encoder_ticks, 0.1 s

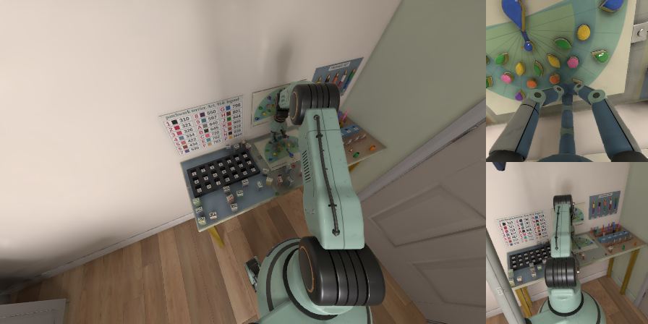R joints 25 56 66 4 52 -73, 565 -268 844, 0 0 -100, 69 72 0, 0, tips 0 -6 147, 6 4 148, -6 4 147. Torso joints 290. Base. Camera 38 180 1532, 54 -25 -81, -42 -91 0
2328,2682,2803,2091,2635,1217,0,0,-6,147,6,4,148,-6,4,147,290,0,0,2048

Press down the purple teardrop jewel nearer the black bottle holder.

2308,2690,2790,2089,2638,1239,0,0,-2,145,1,0,144,-2,1,145,290,0,0,2048
